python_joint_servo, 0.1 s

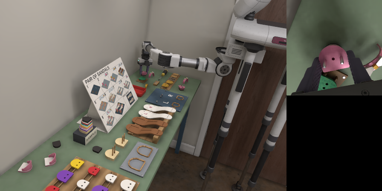R joints -24 90 94 79 -91 -87 -10, 818 -154 35, -1 1 -100, -71 -71 0, 45. Torso joints 602. Base. Camera 204 1492 761, 30 -83 -47, -91 -39 11
arm.servo_j([-0.420, 1.571, 1.635, 1.372, -1.587, -1.525, -0.168])
arm.gripper.move(0.045)
torso.move(0.602)
base.move(0.000, 0.000, 0.000)

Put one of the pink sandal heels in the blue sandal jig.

arm.servo_j([-0.422, 1.603, 1.596, 1.370, -1.611, -1.571, -0.165])
arm.gripper.move(0.041)
